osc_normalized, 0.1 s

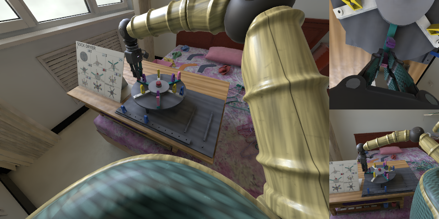R 627 416 144, 0 1 -100, -99 12 0, 13. Camera 121 29 524, 60 25 -76, 38 -93 0

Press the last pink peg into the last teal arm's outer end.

[0.000, 0.001, 0.006, 0.000, 0.000, 0.000, 0.57]
